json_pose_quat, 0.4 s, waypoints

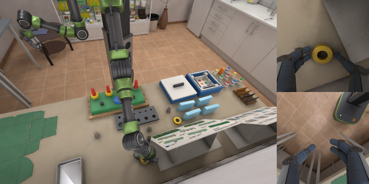R 397 -389 213, 0 0 -100, -37 93 0, 37, tips 0 -28 146, 12 27 147, -12 26 147. L 368 754 21, 0 0 -100, -44 90 0, 63, tips 0 41 146, 12 -40 146, -12 -39 146. Base. Camera 535 816 814, -48 -41 -78, -68 73 4
{"right": {"position": [0.397, -0.389, 0.213], "rotation": [0.000, 0.190, -0.982, 0.001], "gripper": 0.037, "thumb": [0.000, -0.028, 0.146], "index": [0.012, 0.027, 0.147], "middle": [-0.012, 0.026, 0.147]}, "left": {"position": [0.368, 0.754, 0.021], "rotation": [0.002, -0.224, 0.975, -0.001], "gripper": 0.063, "thumb": [0.000, 0.041, 0.146], "index": [0.012, -0.040, 0.146], "middle": [-0.012, -0.039, 0.146]}, "base": [0.000, 0.000, 0.000]}

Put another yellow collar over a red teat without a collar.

{"right": {"gripper": 0.038, "thumb": [0.000, -0.029, 0.146]}, "left": {"position": [0.368, 0.754, 0.020], "rotation": [0.002, -0.224, 0.975, 0.000], "gripper": 0.051, "thumb": [0.000, 0.034, 0.146], "index": [0.012, -0.033, 0.146], "middle": [-0.012, -0.033, 0.146]}}
